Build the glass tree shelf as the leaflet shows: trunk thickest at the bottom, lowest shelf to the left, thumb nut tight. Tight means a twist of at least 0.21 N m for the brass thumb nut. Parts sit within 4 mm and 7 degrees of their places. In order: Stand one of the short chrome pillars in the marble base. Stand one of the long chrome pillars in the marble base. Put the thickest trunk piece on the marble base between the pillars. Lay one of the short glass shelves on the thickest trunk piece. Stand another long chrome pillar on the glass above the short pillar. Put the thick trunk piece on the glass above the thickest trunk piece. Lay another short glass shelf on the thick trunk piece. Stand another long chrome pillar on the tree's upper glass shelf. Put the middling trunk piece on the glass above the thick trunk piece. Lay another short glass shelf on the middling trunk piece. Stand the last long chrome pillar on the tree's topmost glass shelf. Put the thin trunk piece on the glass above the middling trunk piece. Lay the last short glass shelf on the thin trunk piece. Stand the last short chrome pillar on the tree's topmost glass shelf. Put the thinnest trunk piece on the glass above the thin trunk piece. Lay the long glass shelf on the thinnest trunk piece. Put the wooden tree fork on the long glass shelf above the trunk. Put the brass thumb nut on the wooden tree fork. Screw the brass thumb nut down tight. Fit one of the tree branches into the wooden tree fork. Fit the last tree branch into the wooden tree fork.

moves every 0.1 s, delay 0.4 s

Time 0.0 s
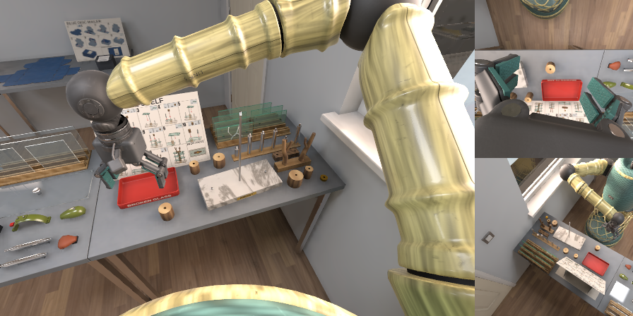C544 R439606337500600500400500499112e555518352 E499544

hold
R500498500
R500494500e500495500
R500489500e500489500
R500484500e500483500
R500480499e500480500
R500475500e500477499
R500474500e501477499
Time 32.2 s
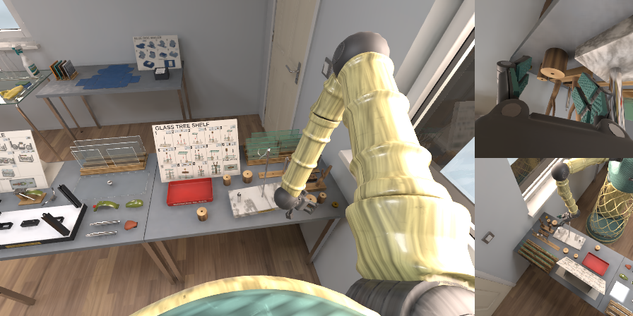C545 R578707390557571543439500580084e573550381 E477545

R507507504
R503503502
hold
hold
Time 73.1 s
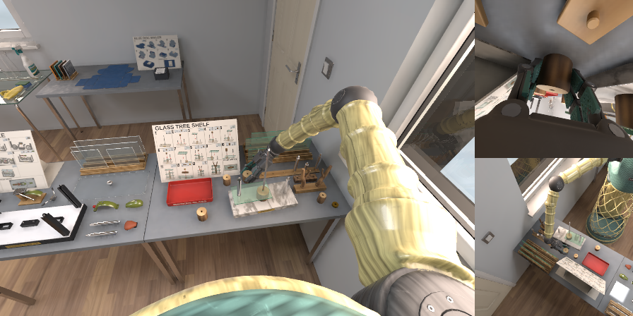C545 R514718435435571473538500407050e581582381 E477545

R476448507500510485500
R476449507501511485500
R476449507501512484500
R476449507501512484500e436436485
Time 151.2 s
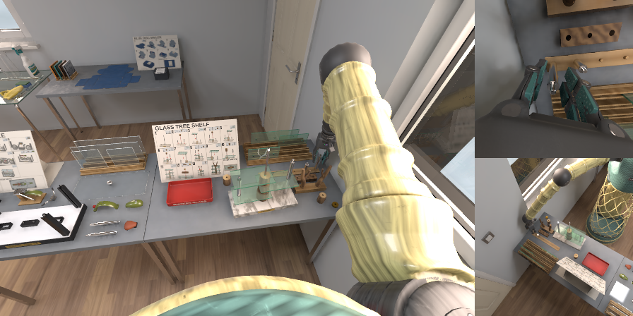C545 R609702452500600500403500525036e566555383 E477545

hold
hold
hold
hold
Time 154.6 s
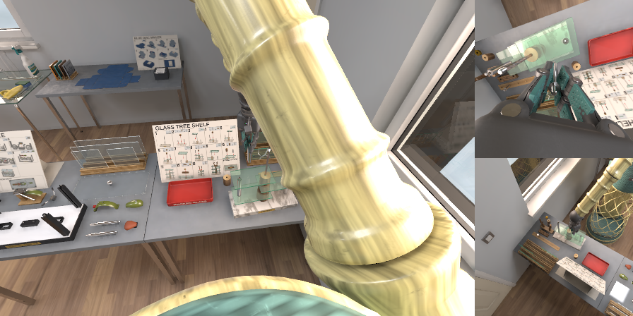C545 R511642408503600497408504540013e491492334 E477545

R499505498
R500502499
hold
hold
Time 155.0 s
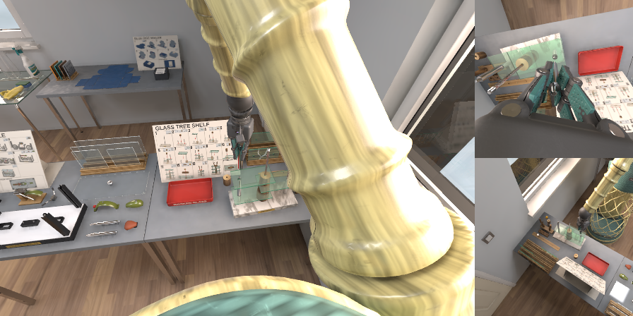C545 R503641398501600500404500529013e492486329 E477545

hold
hold
hold
hold
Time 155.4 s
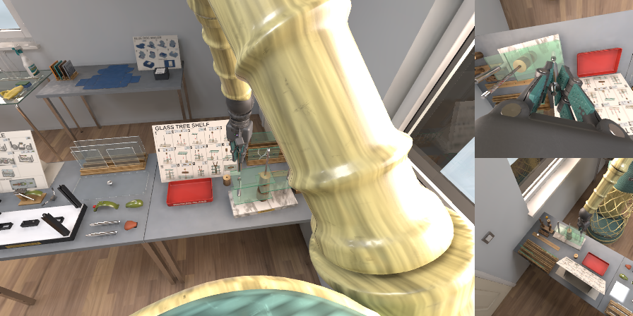C545 R502643398500600500404500529013e492486329 E477545

R500500500
hold
hold
hold
hold
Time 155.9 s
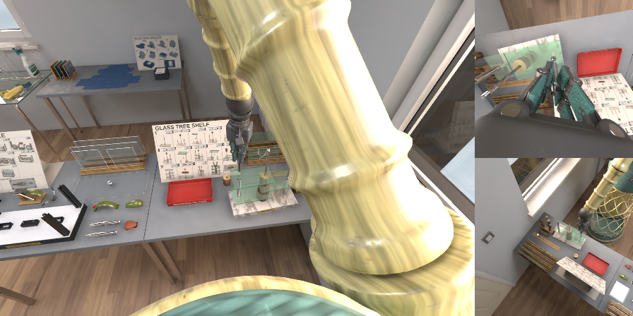C545 R502643398500600500404500529013e492486329 E477545

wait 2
R500510498
R500520497
R500523498
R500519499
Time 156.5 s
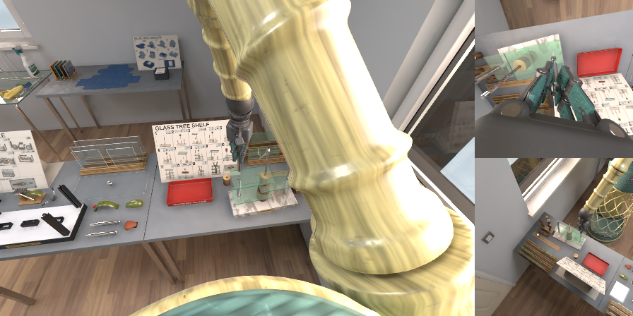C545 R502643398500600500404500529013e492486329 E477545

R500513499
R500507499
R500505499
R500506500
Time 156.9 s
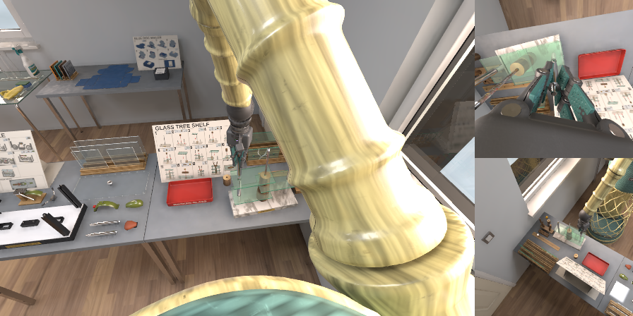C545 R502650397500600500404500529013e492489334 E477545

R500504500
hold
hold
R500501500500500500521
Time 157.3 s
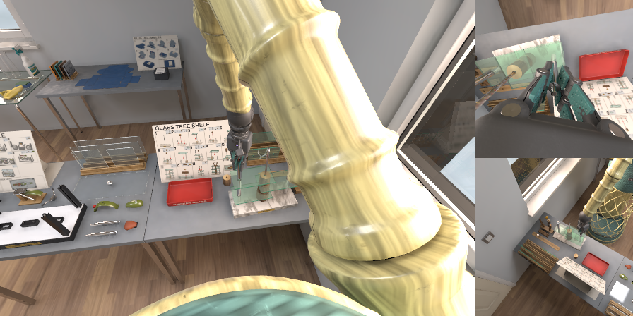C545 R502654397500600500404500529013e493492337 E477545

hold
hold
hold
R499491499
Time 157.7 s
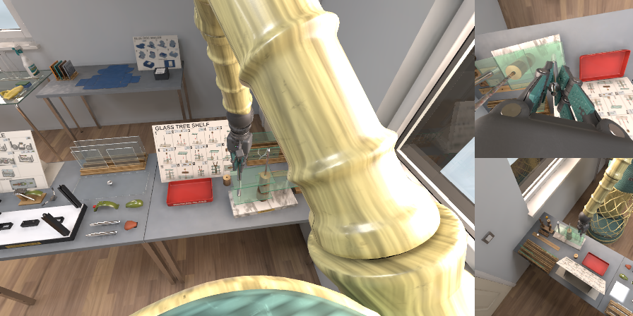C545 R502655397500600500404500529013e493492338 E477545

R499477499e495488483
R499462500501500501500e496479474
R497451500502499502500e502471467
R492453502506498504500e514467469
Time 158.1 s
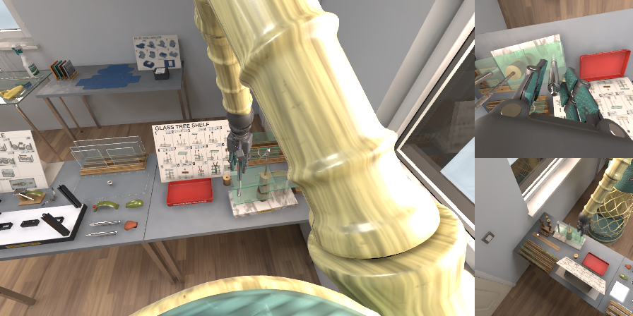C545 R503655397500600500404500529034e493493338 E477545

R486465504511497507500e532468479
R482475506514496510500e549470491
R481479507515496511500e561473499
R480483507515496510500
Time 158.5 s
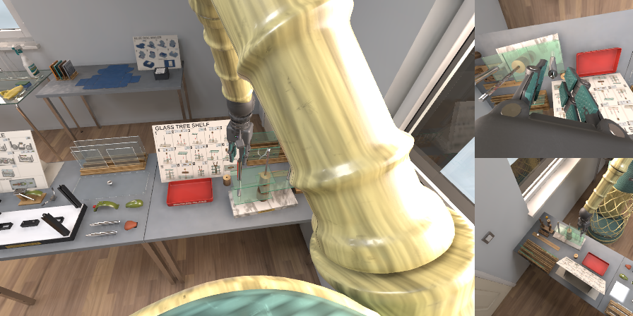C545 R502641397498600502404498528034e493484328 E477545

R477489506516496509500
R473500507516497508508
R469517509516498506500
R466532511515499504513
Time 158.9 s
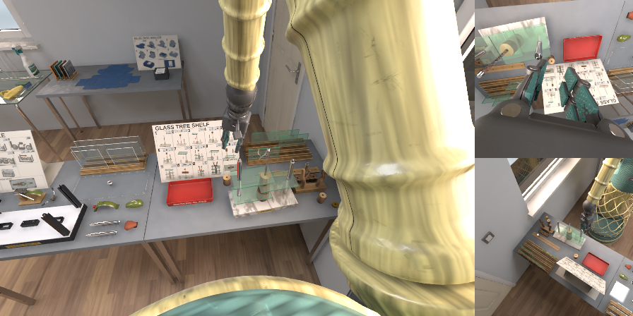C545 R495628399485597520404481521034e511471322 E477545

R467542511512501501500
R470547509510502499505
R470549506509502498500
R472550505508502497506
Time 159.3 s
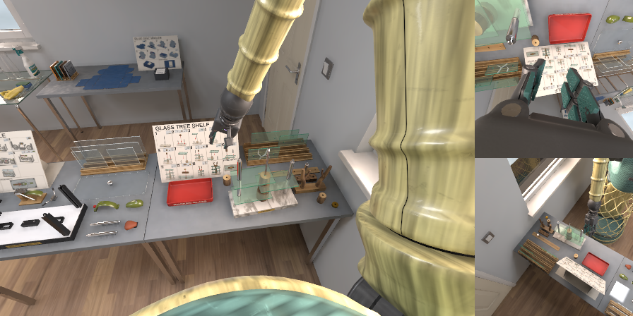C545 R484628403474588541406467511042e538473334 E477545

R475552507508502497500
R479553508508504496505
R487555507507506494500
R499555506506508491500
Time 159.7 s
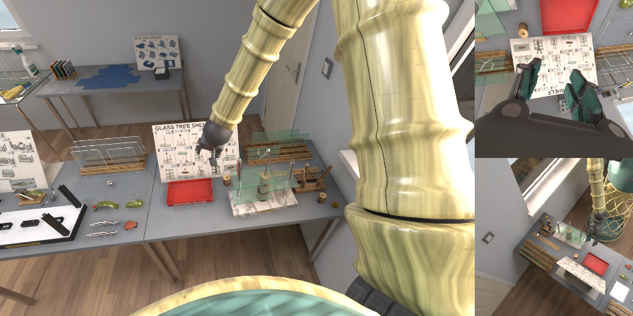C545 R471647407476581554406467508054e536493354 E477545

R514552506504511488500
R525547506503513487500e455540501
R532541506502514487500
R532536505501513488500
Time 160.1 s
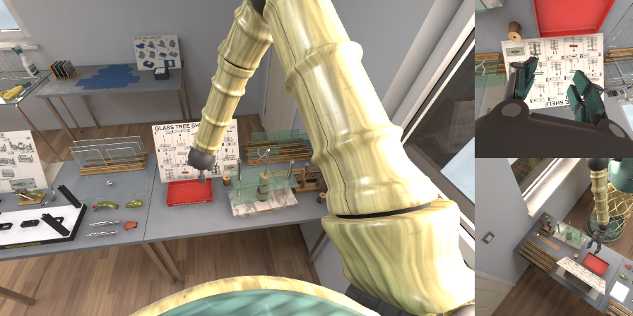C545 R462669410485576563404473510066e516513364 E477545

R528532505500511490500
R522528505500508492500
R514524505500505495500
R508518505
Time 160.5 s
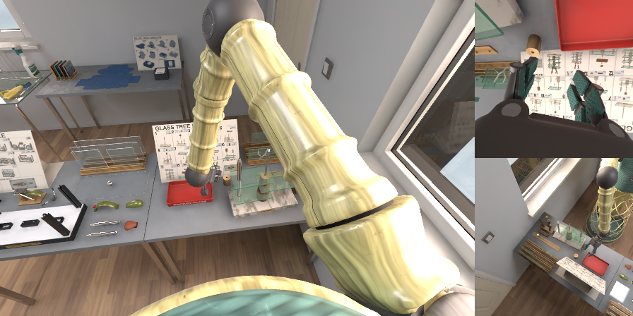C545 R471689413510573567404489526066e498530365 E477545

R504511504500501499500
R502505502
R500502500
hold
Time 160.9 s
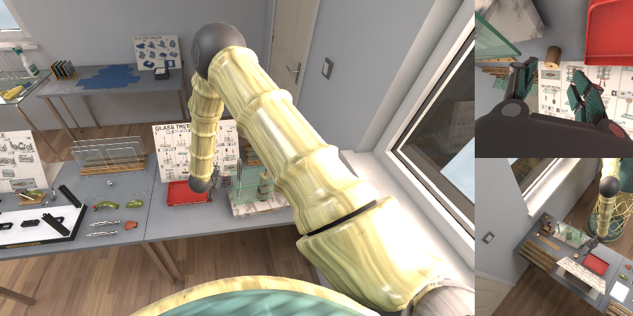C545 R481701416526571565407499538066e491542367 E477545

hold
hold
hold
hold
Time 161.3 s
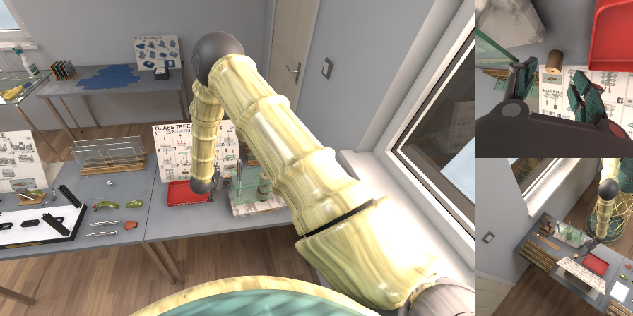C545 R482704417527571565408500538066e491545367 E477545

R503508507
R506515514
R508520518
R508520519
R507519518
R506518516
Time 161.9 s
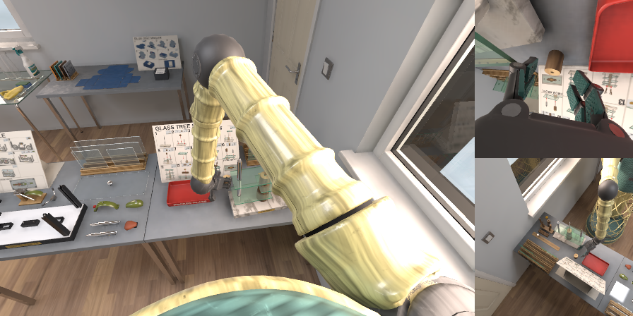C545 R483707419527571565408500538066e491547368 E477545

R505513512
R504508507
hold
R500500500
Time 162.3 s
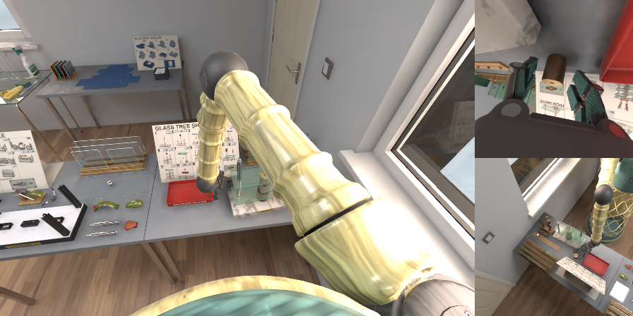C545 R486715427527571565408500538066e494556371 E477545

R500499499500500500460
R500500500500500500460
R500500500500500500460
R500500500500500500461
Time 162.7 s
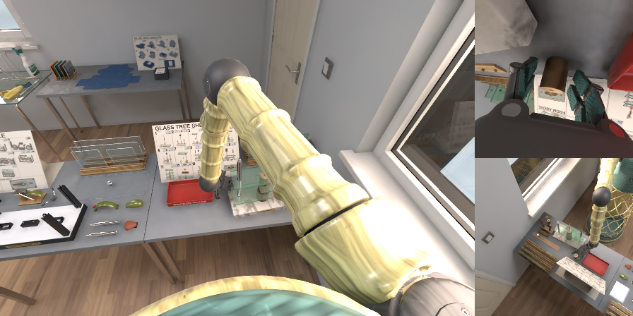C545 R487718429527571565408500538066e495560372 E477545

hold
hold
hold
hold
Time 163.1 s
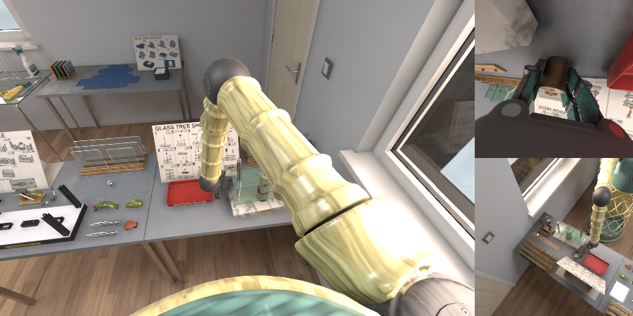C545 R487718429527571565408500538038e495560372 E477545

R500486500501500500500
R499470500
R497454503504500501500
R496447504506501502500
R494445506509502502500
R493445508511503502500
R491445509512502502500
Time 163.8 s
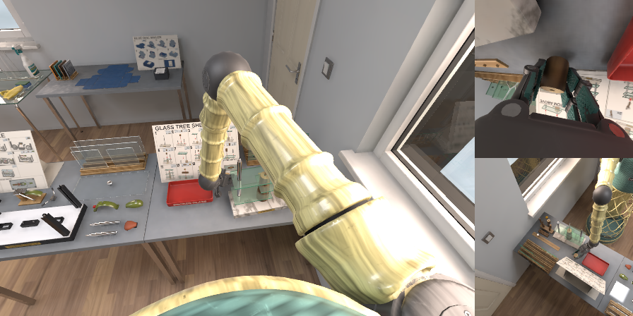C545 R487712429527570566408500538038e495554371 E477545

R491444509513502502500
R492444509513502502500
R493444508512502502500
R496445504511501501500
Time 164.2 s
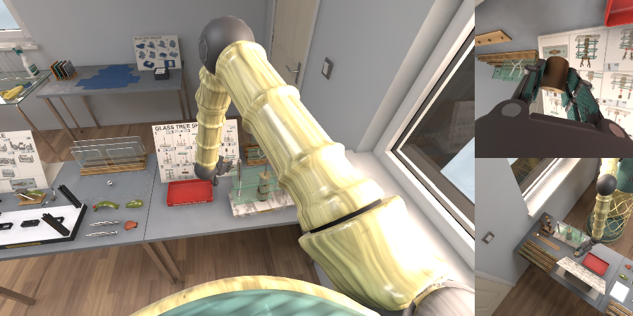C545 R485689432526563573409492540038e496537367 E477545

R501445498509501500500
R511449489506499496500
R520454481502497493500
R527462473498496491500
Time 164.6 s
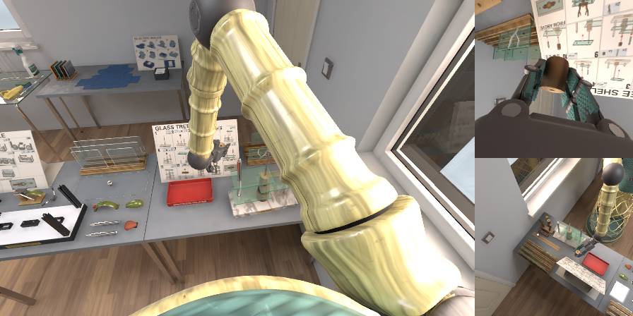C545 R481665436526550583410481540038e495522360 E477545

R532468469494495490500
R537474468492493491500
R540476470491492493500
R543479472489492495500
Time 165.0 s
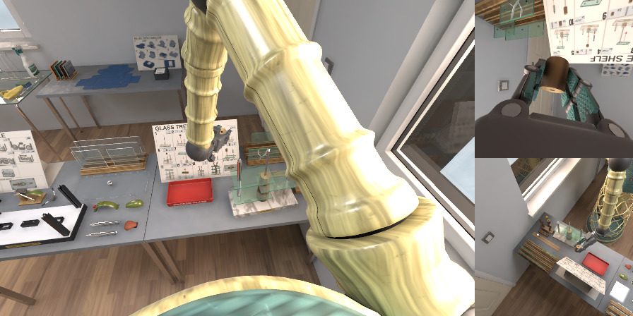C545 R485643432526541587408482536038e496505350 E477545

R545480474487491498500
R545483476487490501500
R544485479487490502500e578469482
R540487482488491502500
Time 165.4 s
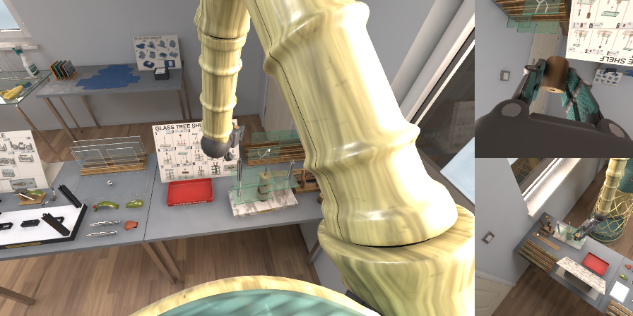C545 R500631419523546586404497527038e506488340 E477545

R533490485489492502500
R523498488492494501500
R514505492495497500500
R507507497498499500500
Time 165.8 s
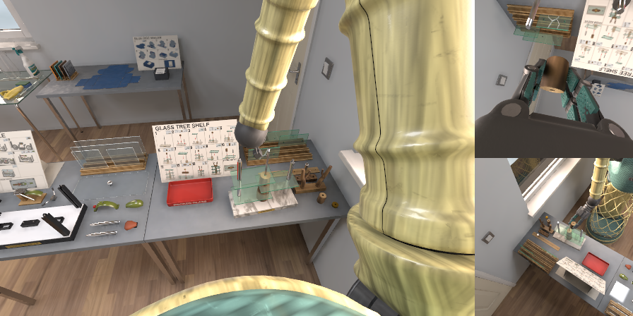C545 R519623409511561578401501513038e533472332 E477545

R502506500
hold
hold
R499499499
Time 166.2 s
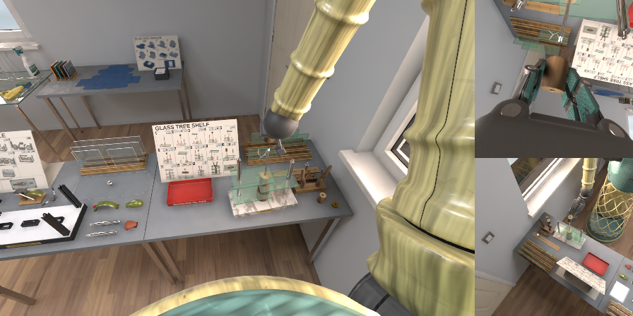C545 R530621404503570571400501504038e552468327 E477545

hold
hold
hold
hold
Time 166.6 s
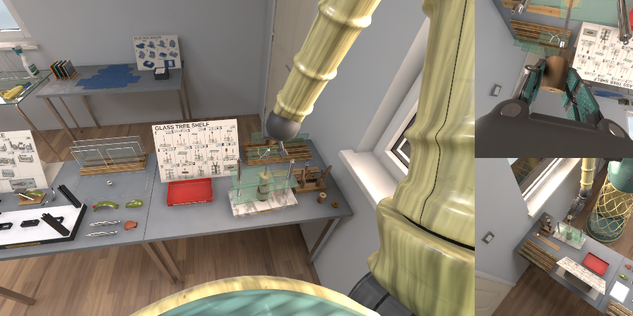C545 R531622403503570571400500504038e554469328 E477545

hold
hold
R500508500
R500515499
R500517500
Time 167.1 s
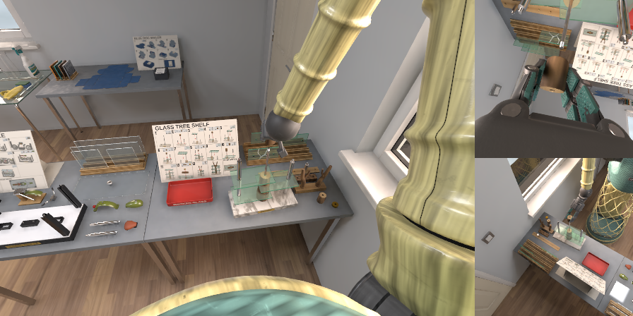C545 R531622403503570571400500504038e554469328 E477545

R500515500499499500500
R499510499
R499507499500500500500
R500507499
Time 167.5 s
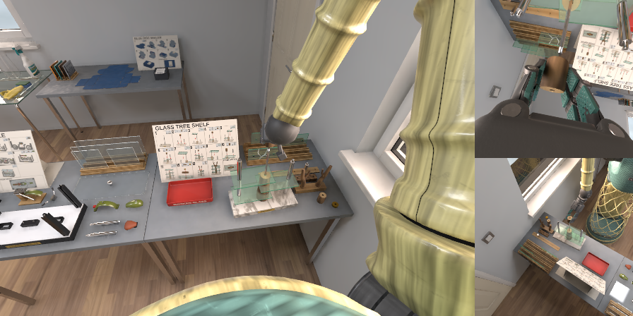C545 R531627403503570571400500504038e554471332 E477545

R501509500
R500507501
R498504501
R498501499
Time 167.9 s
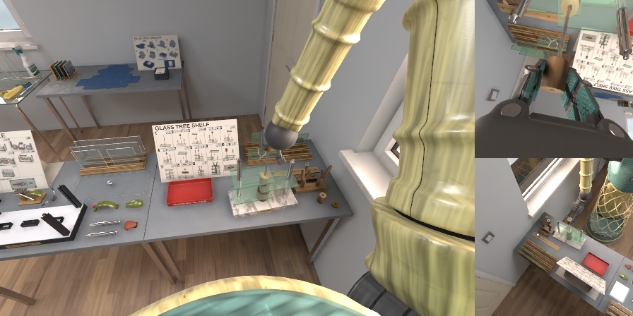C545 R531631403503571571400500503038e555475337 E477545

R499501498
R501502500
hold
R500501500
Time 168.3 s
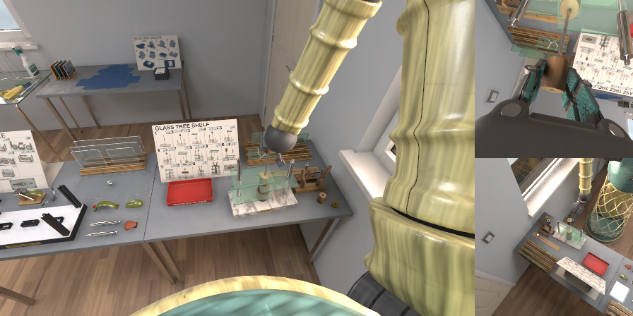C545 R531634403503571571400500504038e555477339 E477545

R499502500
hold
hold
hold
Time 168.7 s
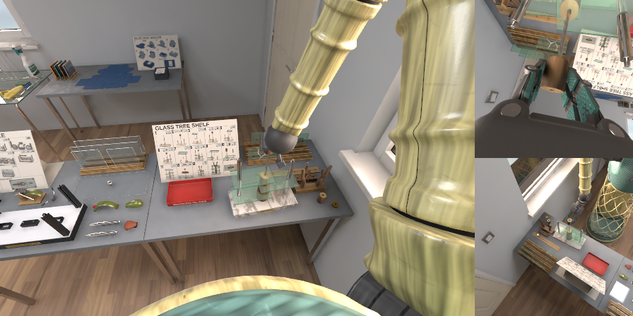C545 R531634403503571571400500503038e555477340 E477545

R500511500
R500523500
R500535501e503531532
R500542500e502539537
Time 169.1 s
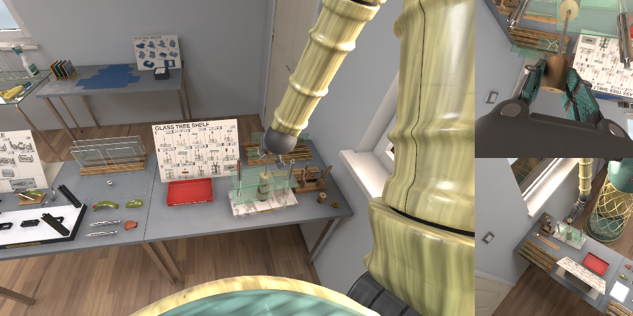C545 R531635403503571570400500504038e555478340 E477545

R500546500e501543538
R500544500e500543534
R500536500e500536526
R500527500e500527518
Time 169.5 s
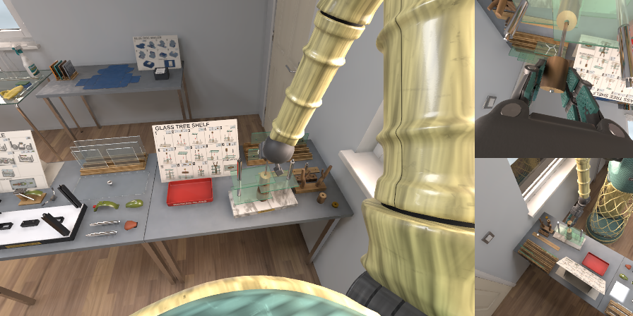C545 R531646403503571571400501504038e555486349 E477545

R500519500e499519512
R500512500500500500523e499513508
R500506500e500506504
Re501502501
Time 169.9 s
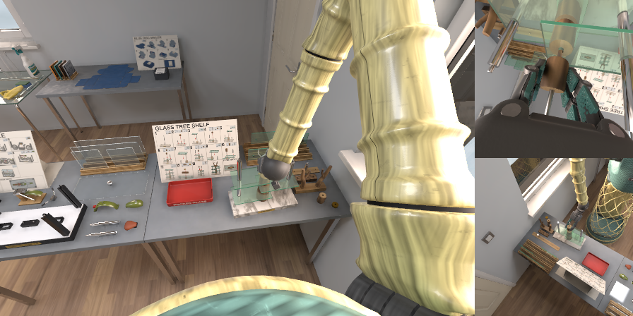C545 R531664403503571571400501504038e555503363 E477545

R499500499
hold
hold
hold
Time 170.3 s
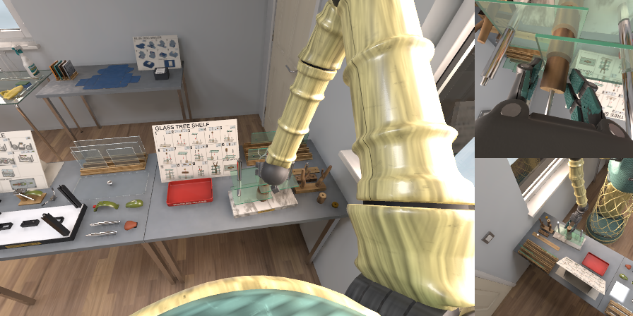C545 R531668403503571571400500504061e554509367 E477545

hold
R500489489
R501479478
R508478471498502503500
R518486470495505506500
